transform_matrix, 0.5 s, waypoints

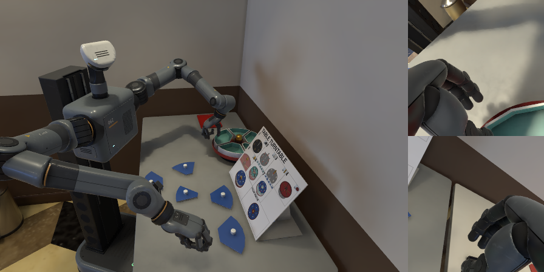R 599 -395 204, 16 2 -99, 98 12 16, 26, tips 16 25 123, 25 68 124, 6 68 124, -13 40 67. L 453 352 121, 19 14 -97, 94 28 22, 38, tips 17 -19 123, 26 -74 125, 6 -73 124, -13 -40 64. Base. Camera 752 -849 841, -24 83 -51, 96 29 2
right matrix: -0.120 0.980 0.160 0.599 0.993 0.118 0.023 -0.395 0.004 0.162 -0.987 0.204; gripper: 0.026; thumb: 0.016 0.025 0.123; index: 0.025 0.068 0.124; middle: 0.006 0.068 0.124; ring: -0.013 0.040 0.067
left matrix: -0.300 0.936 0.186 0.453 0.950 0.277 0.142 0.352 0.082 0.219 -0.972 0.121; gripper: 0.038; thumb: 0.017 -0.019 0.123; index: 0.026 -0.074 0.125; middle: 0.006 -0.073 0.124; ring: -0.013 -0.040 0.064
base: 0.000 0.000 0.000

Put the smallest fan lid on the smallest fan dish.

right matrix: -0.120 0.980 0.160 0.600 0.993 0.118 0.024 -0.396 0.004 0.162 -0.987 0.203; index: 0.026 0.068 0.124
left matrix: -0.740 0.671 0.039 0.439 0.671 0.732 0.121 0.172 0.053 0.116 -0.992 0.100; gripper: 0.039; index: 0.026 -0.075 0.124; middle: 0.006 -0.074 0.124; ring: -0.013 -0.040 0.066
